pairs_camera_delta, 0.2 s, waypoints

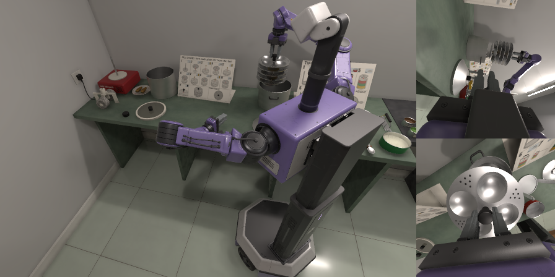R 397 -493 1232, 6 72 69, 85 32 -41, 30. L 90 -121 1176, 67 -54 51, -6 -73 -69, 13. Base. Camera 871, -6 -72 -69

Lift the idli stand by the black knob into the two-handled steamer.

R: position x=+39 y=-5 z=+18 rotation rx=+0.2 ry=+0.0 rz=+0.1 grip=-30 | L: position x=+0 y=+1 z=-1 rotation rx=+0.1 ry=+0.0 rz=+0.0 | base forward=+0 left=+0 turn_left=+0.0
